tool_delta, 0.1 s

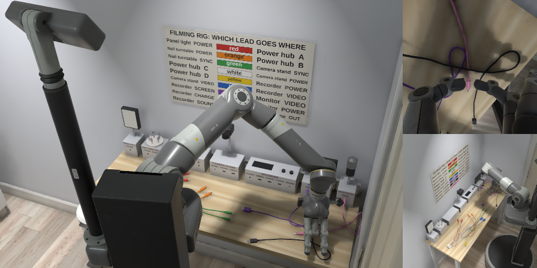R 338 1277 1102, -9 100 -3, -3 -4 -100, 15, tips 0 -21 158, 30 123 158, 0 18 160, -30 124 157. Base. Camera 1312, -3 59 81, 100 6 0

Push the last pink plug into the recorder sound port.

R494500521500500500501t500500500i500502499m500500500r500500500 B500500500
